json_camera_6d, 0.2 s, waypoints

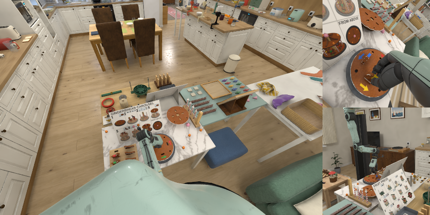R -63 302 981, -23 70 67, 88 -16 46, 4, tips 20 44 148, 30 68 150, 8 67 150, -14 51 68. Base. Head 54 50. Camera 1039, 0 -64 -77
{"arm": {"position": [-0.063, 0.302, 0.981], "rotation": [-0.428, -0.694, 0.580, 0.875, -0.157, 0.458], "gripper": 0.004, "thumb": [0.020, 0.044, 0.148], "index": [0.030, 0.068, 0.150], "middle": [0.008, 0.067, 0.150], "ring": [-0.014, 0.051, 0.068]}, "base": [0.000, 0.000, 0.000], "head": [0.938, 0.873]}

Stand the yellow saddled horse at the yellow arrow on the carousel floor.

{"arm": {"position": [-0.060, 0.304, 0.980], "rotation": [-0.427, -0.695, 0.579, 0.876, -0.157, 0.457], "gripper": 0.000, "thumb": [0.023, 0.067, 0.139], "index": [0.028, 0.055, 0.145], "middle": [0.007, 0.056, 0.144], "ring": [-0.014, 0.051, 0.068]}, "base": [0.000, 0.000, 0.001], "head": [0.938, 0.873]}
